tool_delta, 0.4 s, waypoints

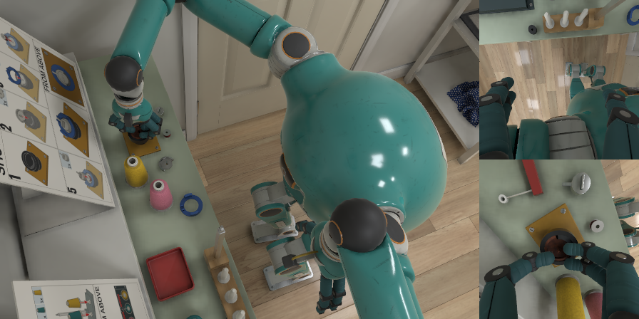R -168 944 541, 1 100 0, 100 -1 -9, 12, tips 0 -15 129, 12 14 131, -12 14 131. L 205 756 174, 0 100 0, -26 0 97, 126, tips 0 75 145, 12 -74 147, -12 -74 147. Base. Camera 989, 8 89 45, 100 -9 0

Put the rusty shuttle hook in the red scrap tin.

R500500504500500501501t500500500i500500500m500500500 L500500500500500500500 B500500500
